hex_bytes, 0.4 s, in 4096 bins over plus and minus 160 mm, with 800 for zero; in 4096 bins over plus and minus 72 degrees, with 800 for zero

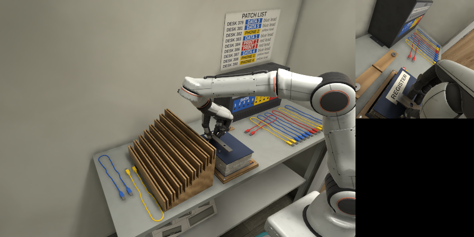R 157 571 774, 1 100 -4, 87 1 50, 16, tips 21 46 176, 33 83 178, 8 83 178, -15 61 79, -31 59 72. Base. Camera 705, -1 53 85, 100 1 0

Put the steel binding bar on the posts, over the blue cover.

8276F287D803817801FD0800800800800800800800800800800800800800800800800800800
